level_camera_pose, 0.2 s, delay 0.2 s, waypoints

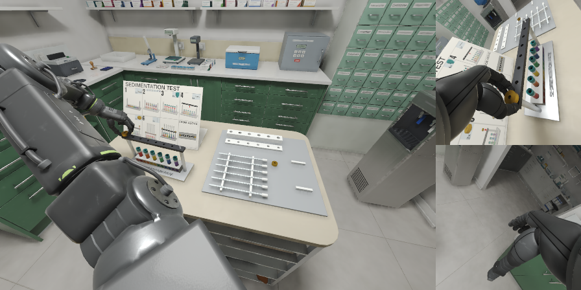R 495 286 -142, 0 100 0, 99 0 13, 81, tips 13 -10 103, 18 89 104, 3 90 105, -11 90 102, -24 88 86. L -380 384 517, 0 100 0, -94 0 -33, 19, tips 12 -24 104, 20 -56 105, 6 -56 105, -8 -35 47, -18 -34 43. Base. Head 54 41. Camera 1402, 0 66 76, 100 0 0
R624571215500600500599500513081t500500500i500500500m500500500r500500500l500500500 L405596379500600500406500467019t500500500i500500500m500500500r500500500l500500500 B500500500 E500500

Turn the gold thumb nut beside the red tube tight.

R624571214500600500599500513081 L405596379500600500406499465027t500504500i500497500m500497500 E499500
